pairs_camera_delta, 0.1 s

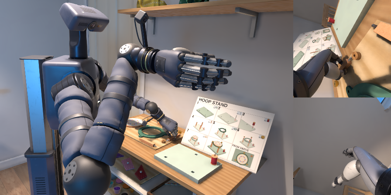R 150 -77 477, 100 4 -2, -3 33 -94, 96, tips 15 -12 123, 21 106 124, 4 106 125, -13 107 122, -28 104 102. L 156 240 1337, 32 75 57, -71 -21 67, 4, tips 15 -34 124, 16 -61 126, 7 -44 69, -10 -40 61, -21 -40 55. Base. Camera 600, 4 -96 -26

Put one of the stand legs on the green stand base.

R: position x=+0 y=+0 z=+0 | L: position x=+0 y=-2 z=-1 grip=-4 thumb thumb_x=+2 thumb_y=-17 thumb_z=-6 index index_x=+3 index_y=+18 index_z=-6 middle middle_x=+0 middle_y=+0 middle_z=-2 ring ring_x=+0 ring_y=+0 ring_z=-2 little little_x=+0 little_y=+0 little_z=-1 | base forward=+0 left=+0 turn_left=+0.0
